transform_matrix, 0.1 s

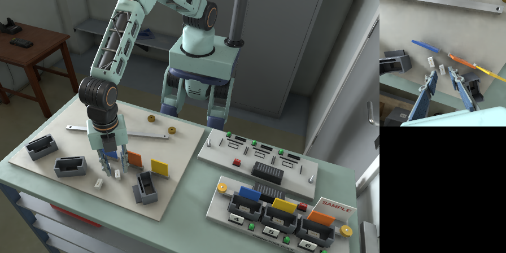R 645 -60 935, 0 0 -100, -58 81 0, 36. Base. Camera 1070 285 1616, -69 -20 -70, -32 95 5
matrix: -0.812 -0.584 0.000 0.645 -0.584 0.812 0.004 -0.060 -0.003 0.003 -1.000 0.935; gripper: 0.036
base: 0.000 0.000 0.000

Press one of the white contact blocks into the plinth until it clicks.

matrix: -0.812 -0.584 0.002 0.645 -0.584 0.812 0.004 -0.060 -0.004 0.002 -1.000 0.936
